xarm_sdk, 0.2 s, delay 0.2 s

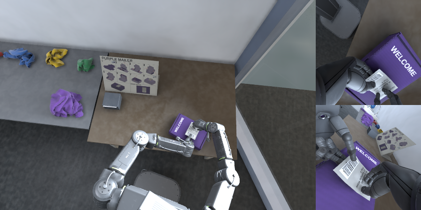R 592 -123 87, 0 0 -100, 26 96 0, 12, tips 13 27 104, 18 51 105, 4 51 105, -10 52 102, -23 53 92. L 517 -93 103, 90 -14 -42, 42 -4 91, 14, tips 13 -27 104, 20 -56 105, 5 -51 105, -8 -34 53, -18 -34 47. Base. Camera 212 23 1374, 33 12 -94, 34 -94 -1
right.set_servo_cartesian([591.7, -122.5, 87.0, -180.0, 0.1, 164.6])
right.set_gripper_position(126)
right.move_thumb(13.1, 26.7, 104.4)
right.move_index(17.9, 51.4, 104.8)
right.move_middle(3.6, 51.0, 104.9)
right.move_ring(-10.3, 52.4, 102.0)
right.move_little(-22.7, 53.3, 92.0)
left.set_servo_cartesian([517.3, -92.5, 103.0, 114.9, 1.4, 81.7])
left.set_gripper_position(144)
left.move_thumb(12.9, -26.8, 104.5)
left.move_index(20.0, -55.5, 104.9)
left.move_middle(5.3, -50.5, 105.2)
left.move_ring(-8.2, -33.7, 53.2)
left.move_little(-18.5, -33.7, 47.3)
base.move(0.0, 0.0, 0.0)

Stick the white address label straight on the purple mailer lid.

right.set_servo_cartesian([590.9, -123.5, 82.5, -180.0, 0.0, 164.7])
right.set_gripper_position(133)
right.move_thumb(11.0, 26.6, 104.4)
right.move_middle(3.8, 52.3, 105.9)
right.move_ring(-10.3, 52.3, 102.0)
right.move_little(-22.8, 53.3, 92.1)
left.set_servo_cartesian([519.6, -93.0, 105.8, 114.9, 1.4, 81.7])
left.set_gripper_position(143)
left.move_thumb(12.9, -26.4, 104.4)
left.move_index(20.1, -52.5, 105.4)
left.move_middle(5.3, -53.6, 105.2)
left.move_ring(-8.2, -33.7, 54.6)
left.move_little(-17.5, -32.7, 50.3)
base.move(0.1, 0.0, 0.0)
